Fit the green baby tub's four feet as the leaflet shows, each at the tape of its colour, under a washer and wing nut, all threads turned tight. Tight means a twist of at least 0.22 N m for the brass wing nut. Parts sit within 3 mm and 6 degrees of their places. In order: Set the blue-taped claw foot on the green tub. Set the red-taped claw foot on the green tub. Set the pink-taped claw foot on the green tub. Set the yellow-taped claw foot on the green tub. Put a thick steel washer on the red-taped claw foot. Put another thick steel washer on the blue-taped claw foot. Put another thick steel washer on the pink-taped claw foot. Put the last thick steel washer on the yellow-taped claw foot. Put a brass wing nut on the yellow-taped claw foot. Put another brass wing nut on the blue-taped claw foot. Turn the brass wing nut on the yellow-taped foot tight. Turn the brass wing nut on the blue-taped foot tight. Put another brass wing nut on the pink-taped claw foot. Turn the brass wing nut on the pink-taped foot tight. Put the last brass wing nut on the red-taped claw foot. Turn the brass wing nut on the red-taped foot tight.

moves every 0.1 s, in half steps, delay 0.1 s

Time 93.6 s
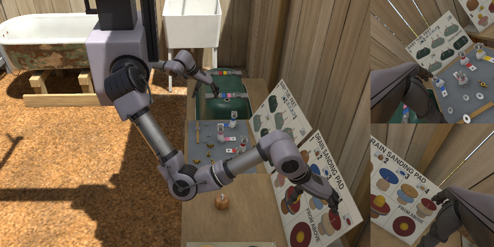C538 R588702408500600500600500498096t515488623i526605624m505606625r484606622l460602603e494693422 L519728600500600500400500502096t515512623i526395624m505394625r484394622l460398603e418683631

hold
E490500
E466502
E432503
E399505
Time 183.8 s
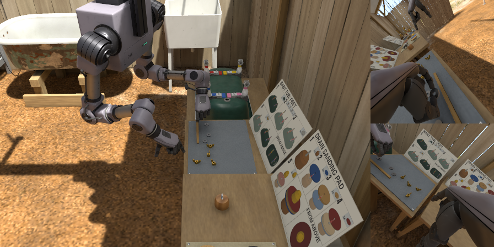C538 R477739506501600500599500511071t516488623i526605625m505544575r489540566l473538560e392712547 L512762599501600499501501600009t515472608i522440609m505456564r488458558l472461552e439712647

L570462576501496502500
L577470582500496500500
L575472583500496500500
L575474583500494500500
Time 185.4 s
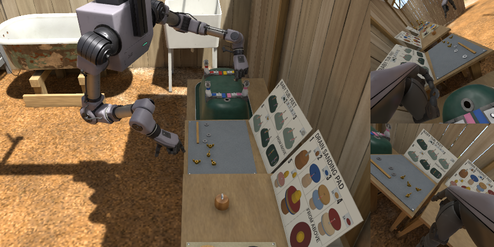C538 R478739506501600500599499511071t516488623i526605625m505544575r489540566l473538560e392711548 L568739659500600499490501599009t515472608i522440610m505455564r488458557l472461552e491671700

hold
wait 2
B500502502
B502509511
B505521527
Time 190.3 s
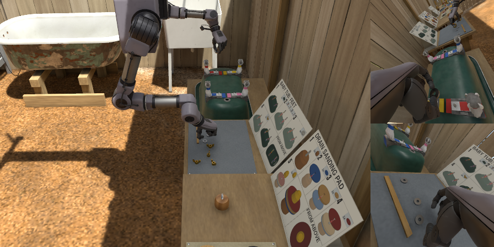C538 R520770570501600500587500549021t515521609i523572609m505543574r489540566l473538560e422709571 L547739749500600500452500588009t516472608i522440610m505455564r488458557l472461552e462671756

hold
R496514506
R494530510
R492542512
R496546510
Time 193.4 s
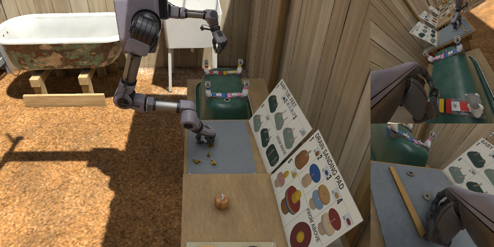C538 R519781573500600500587500549009t515528608i522562609m505544567r488541558l473538554e423710573 L547739749500600500452500588009t516472608i522440610m505455564r488458557l472461552e462671756

R500452500
R506432500500500502500
R516416502
R540414506500498500500
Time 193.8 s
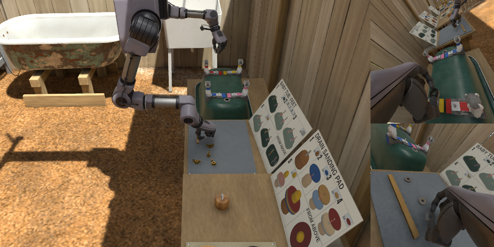C538 R519772573500600500587500549009t515529608i522561609m505545565r488542558l473539553e422709574 L547739749500600500452500588009t516472608i522440610m505455564r488458557l472461552e462671756

R570428509500494500500
R594444511500490500500
R602454511500490500500
R602458511500490500500
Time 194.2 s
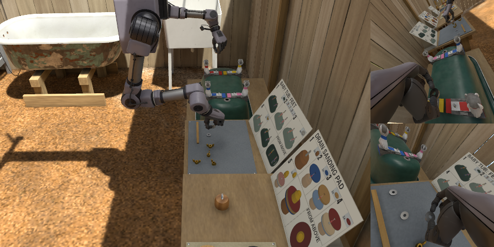C538 R532757574500600500585500552009t515529608i522561609m505545565r488542558l473539553e434713577 L547739749500600500452500588009t516472608i522440610m505455564r488458557l472461552e462671756

R604458511500490500500
R604458511500490500500
R604458511500492500500
R600460511500492500500
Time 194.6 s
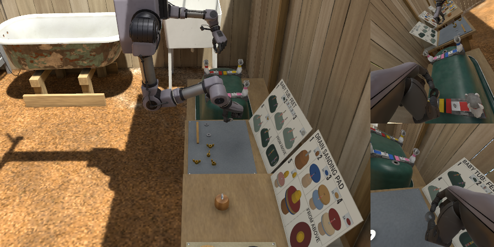C538 R553748576500600500581500558009t515529608i522561609m505545565r488542558l473539553e458716576 L547739749500600500452500588009t516472608i522440610m505455564r488458557l472461552e462671756

R590464511500492500500
R572470507500494500500 Lt501496500i500506497
R552478505500496500500
R528488504500496498500
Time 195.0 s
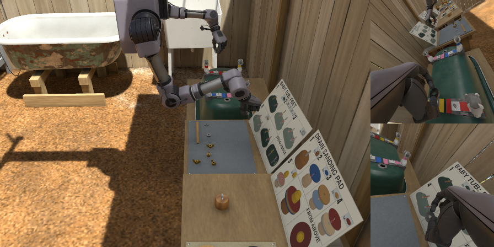C538 R572741578499600500578501562009t515529608i522561609m505545565r488542558l473539553e479712576 L547739749500600500452500588009t516472608i522440610m505455564r488458557l472461552e462671756

R510496502
R502498500
Lt501494497i500504497
hold
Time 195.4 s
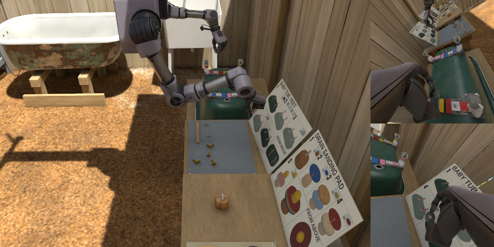C538 R576739578500600500577500564009t515529608i522561609m505545565r488542558l473539553e483711576 L547739749500600500452500588010t516473610i522441610m505455564r488458557l472461552e462671756

L500510500
L500530498502500502500
L500556496504500502500
L500582496506498502500
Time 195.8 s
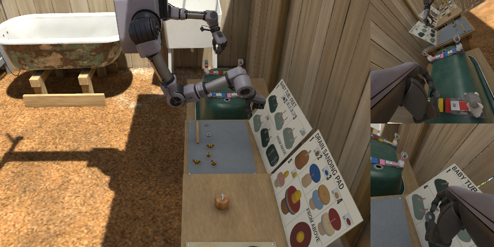C538 R576739579500600500577500564009t515529608i522561609m505545565r488542558l473539553e483711576 L547742749500600500452500588010t516472609i522440609m505455564r488458557l472461552e462674754

L500596496506498502500
L500600496506500502500
L500586498
L502560498
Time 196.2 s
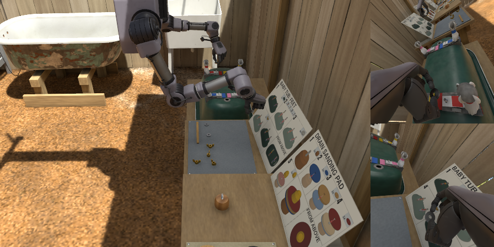C538 R576739578500600500577500564009t515529608i522561609m505545565r488542558l473539553e483711576 L547760748498600503452496587009t516472609i522440609m505455564r488458557l472461552e467688743

L500534500
hold
hold
Rt502505499i500496499l500501499 L500500502
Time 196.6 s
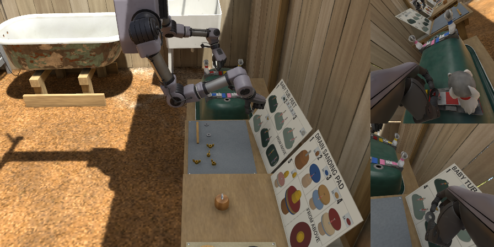C538 R576739578500600500577500564009t515529608i522561609m505545565r488542558l473539553e483711576 L547769748498600504452495588009t516472609i522440609m505455564r488458557l472461552e470692738

hold
hold
hold
hold
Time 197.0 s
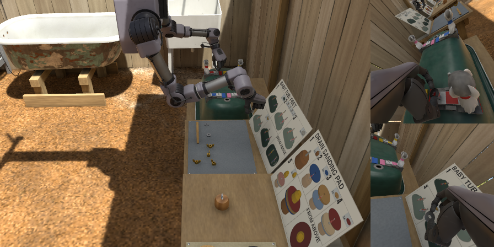C538 R576739578500600500577500564009t516529608i522561610m505545565r488542558l472540552e483711576 L547769748498600505452495588009t516472609i522440609m505455564r488458557l472461552e470692738

hold
L500508502i500504499
L498514502
L498516500
L500512500
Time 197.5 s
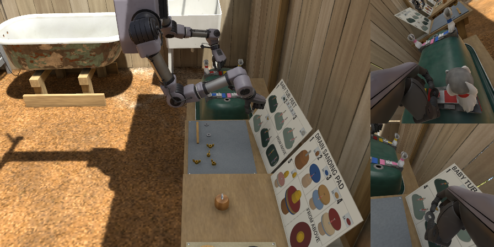C538 R576739578500600500577500564009t516529608i522561610m505545565r488542558l472540552e483711576 L547771748498600504452495588009t516472608i522440610m505455564r488458557l472461552e471693737

L502508500
hold
L500500500
hold
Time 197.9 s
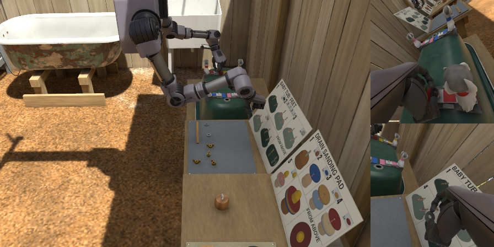C538 R576739578500600500577500564009t516529608i522561610m505545565r488542558l472540552e483711576 L547772748498600505452495588009t516472608i522440610m505455564r488458557l472461552e472693736

hold
L500506500
L500512500
L500512500
L500510500
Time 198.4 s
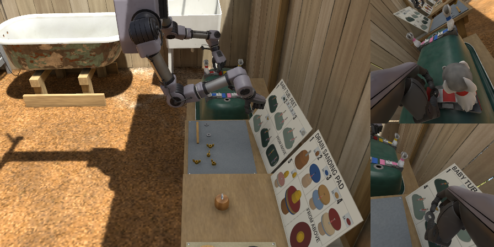C538 R576739578500600500577500564009t516529608i522561610m505545565r488542558l472540552e483711576 L547773748498600505452495588009t516472608i522440610m505455564r488458557l472461552e472694736

hold
hold
hold
Lt500498499i500502499
Rt500504498 Lt500501500i500501500
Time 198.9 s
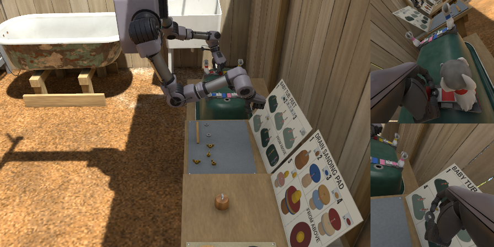C538 R576739578500600500577500564009t516529608i522561610m505545565r488542558l472540552e483711576 L547774748498600505452495588009t516472608i522440610m505455564r488458557l472461552e473694735

Li500499500
L500502500t500501500
Lt500501500i500498500
Lt500502500i500498500
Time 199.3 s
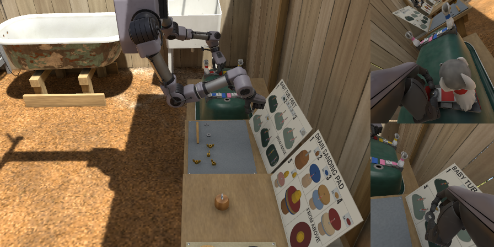C538 R576739578500600500577500564009t515529608i522561610m505545565r488542558l472540552e483711576 L547775748498600505452495588011t516473608i522439610m505455564r488458557l472461552e473694735

Lt500505500i501493500m500501502r500501502l500501502
Lt500507501i501491500m500501505r500501505l500501504
Lt500504500m500500506r500502506l500501505
Lt500501500m500500506r500501505l500501505
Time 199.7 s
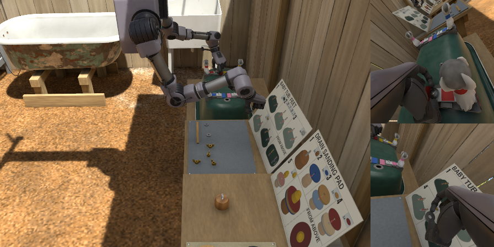C538 R576739578500600500577500564009t515529608i522561610m505545565r488542558l472540552e483711576 L547775748498600505452495588020t515479609i523432610m505457568r488459561l473462555e473694735

Lt500498500m500500505r500501504
Lt500498500
L500490500m500500502l500500501
L500472500r500500501
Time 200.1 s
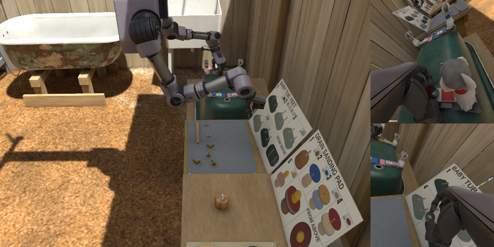C538 R576739578500600500577500564009t515529608i522561610m505545565r488542558l472540552e483711576 L547775748498600505452495588020t516478609i523430610m505457573r489460565l473462559e473694735

L500446502
L500422502
L500404500
L500396500
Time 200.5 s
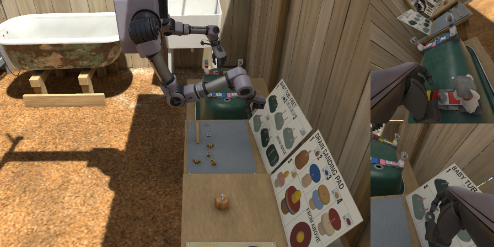C538 R576739578500600500577500564009t515529608i522561610m505545565r488542558l472540552e483711576 L547762748498600505452495588020t516477609i523430610m505456574r489460566l473462559e468690741

L500400480
L499418448
L497448418496500500500
L497474398494500500500
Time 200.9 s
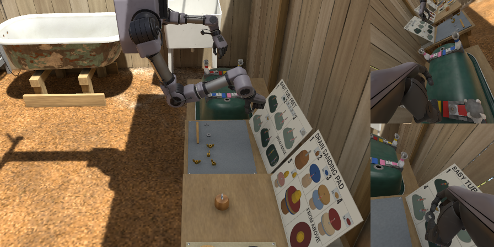C538 R576739579500600500577500564009t515529608i522561610m505545565r488542558l472540552e483711576 L547743741498600505452495588020t516477609i523430610m505456574r489460566l473462559e461678752

L499488390494500498500
L499492388
L499492392496500498500
L499494402496500498500
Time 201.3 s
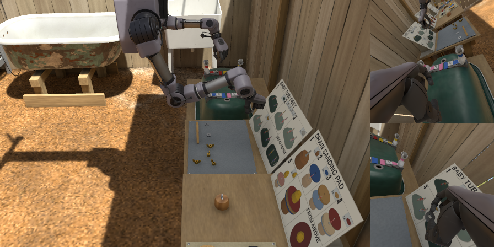C538 R576739578500600500577500564009t515529608i522561610m505545565r488542558l472540552e483711576 L547740718499600502452498588020t516477609i523430610m505456574r489460566l473462559e457684747

L499494422
L499496444498500500500
L502498468498500500500
L502498486
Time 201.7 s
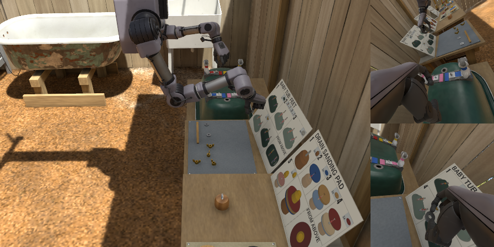C538 R576739578500600500577500564009t515529608i522561610m505545565r488542558l472540552e483711576 L546739704500600501452499588020t516477609i523430610m505456574r489460566l473462559e457696735

hold
hold
hold
B498500503
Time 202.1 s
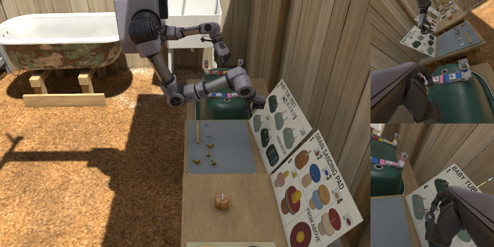C538 R576739578500600500577500564009t515529608i522561610m505545565r488542558l472540552e483711576 L546739703500600500452500588020t516477609i523430610m505456574r489460566l473462559e457698734

B493501512
B486504526
B479506540
B472507553
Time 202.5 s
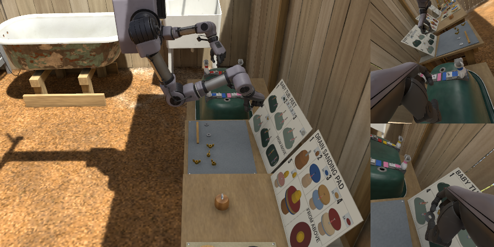C538 R575739586500600500574500568009t515529608i522561610m505545565r488542558l472540552e482711577 L539739708500600500447500585020t516477609i523430610m505456574r489460566l473462559e451698735

B466508562
B462509569
B460510574
B458510578
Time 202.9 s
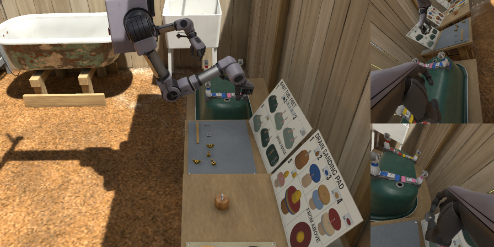C538 R565739614500600500560500580009t515529608i522561610m505545565r488542558l472540552e476711588 L507739728500600500433500574020t516477609i523430610m505456574r489460566l473462559e418697737

B458509577
B460509574
B463508568
B468508559
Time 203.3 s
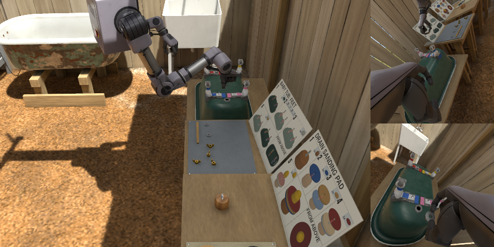C538 R547739644500600499541500591009t515529608i522561610m505545565r488542558l472540552e466711599 L465739742500600500418500557020t516477609i523430610m505456574r489460566l473462559e376697732

B473507550
B480505538
B487503524
B495501511
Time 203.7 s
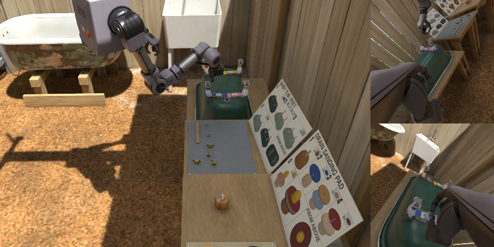C538 R533739660500600500528500596009t515529608i522561610m505545565r488542558l472540552e458711605 L439739746500600500411500546020t516477609i523430610m505456574r489460566l473462559e349697723

hold
hold
hold
hold
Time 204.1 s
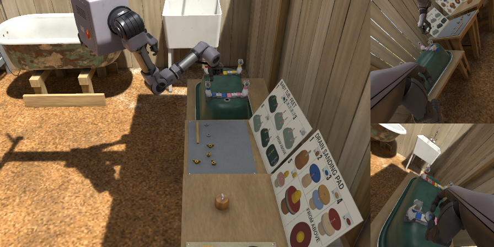C538 R533739661501600500528500596009t515529608i522561610m505545565r488542558l472540552e457711606 L438739746500600500411500545020t516477609i523430610m505456574r489460566l473462559e347697722

hold
hold
R507512507501500503500
R518526517501500506500
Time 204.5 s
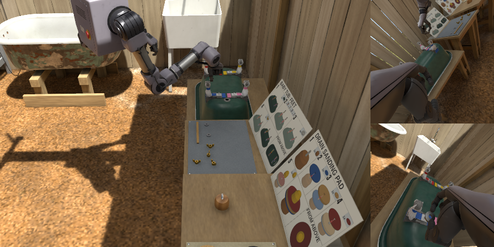C538 R533739661500600500528500596009t515529608i522561610m505545565r488542558l472540552e457711606 L438739746500600500411500545020t516477609i523430610m505456574r489460566l473462559e347698722

R530542527504500508500
R539554536505500511500t501503499i500495497
R544566539506500513500
R546572543507500514500
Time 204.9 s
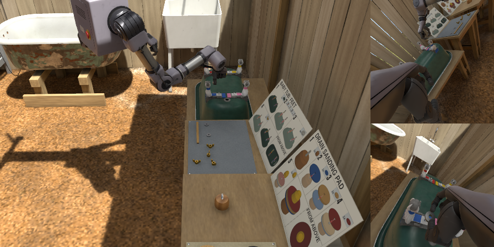C538 R539749667493600502527500596009t515529608i522561610m505545565r488542558l472540552e464708607 L438739746500600500411500545020t516477609i523430610m505456574r489460566l473462559e347698722

R537574534505502511500
R527568525504502505500
R511552512503500502500
R504540505
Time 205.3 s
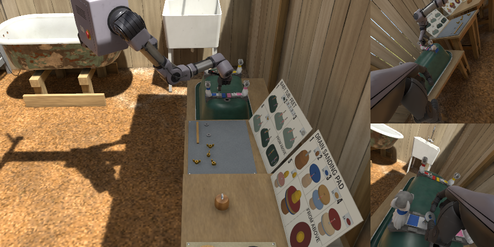C538 R545763674486599505528499596009t515528608i522560609m505545565r488542558l472540552e476702612 L438739747500600500411500545020t516477609i523430610m505456574r489460566l473462559e347698722

R502520501
hold
R500500500
hold
hold
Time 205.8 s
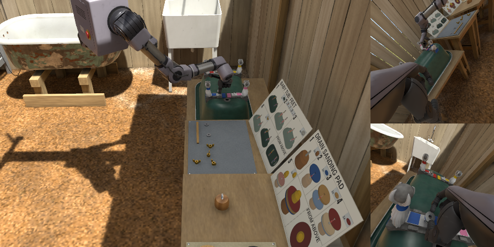C538 R546767674486599506528498596009t515528608i522560609m505545565r488542558l472540552e479700613 L438739746500600500411500545020t516477609i523430610m505456574r489460566l473462559e347698722

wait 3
R499504502496500502500
R499506502491500503500
R501508503491500503500
R501512503493500503500
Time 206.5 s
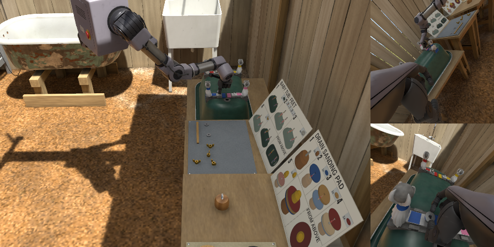C538 R545768674484599502528502596009t515528608i522560609m505545565r488542558l472540552e479699614 L438739747500600500411500545020t516477609i523430610m505456574r489460566l473462559e347698722

R500512500
R500510500
R500506500
hold
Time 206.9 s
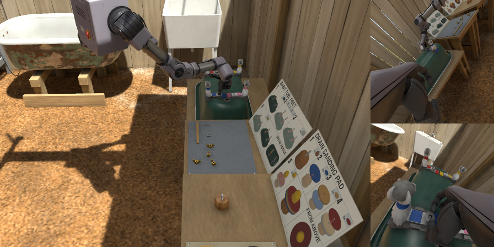C538 R545770674483599500527505596009t515528608i522560609m505545565r488542558l472540552e481697616 L438739746500600500411500545020t516477609i523430610m505456574r489460566l473462559e347698722

hold
R500506500
R500512500
R500512500
R500510500
